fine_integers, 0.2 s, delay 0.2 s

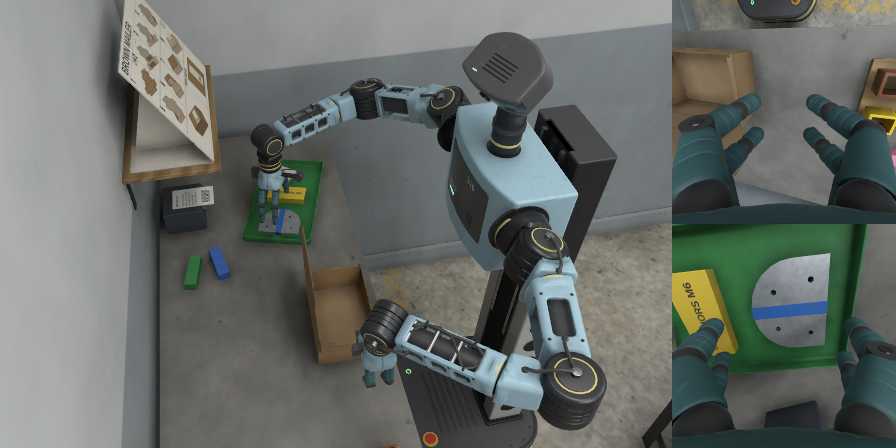R 510 -349 73, 0 0 -100, 38 92 0, 109, tips 19 -62 131, 19 63 131, -19 63 131, -19 -62 131. L 382 259 172, 0 -26 -97, 2 96 -26, 40, tips 19 27 131, 19 -28 131, -19 -28 131, -19 28 131. Base. Camera 575 890 1249, -13 -69 -72, -98 20 -1
51015,-34946,7310,6086,30808,-40,10888,1883,-6223,13107,1857,6284,13120,-1857,6257,13095,-1857,-6245,13121,38153,25866,17212,314,31133,-4146,3965,1855,2749,13062,1857,-2835,13095,-1857,-2825,13101,-1857,2786,13101,0,0,0

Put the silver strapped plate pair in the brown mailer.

49884,-34154,3825,4712,31048,-43,9637,1883,-5881,13223,1857,5733,13334,-1857,5605,13307,-1857,-5703,13331,38102,25903,17220,314,31137,-4141,3995,1855,2697,13018,1857,-2795,13067,-1857,-2818,13067,-1857,2732,13090,-14,23,-2
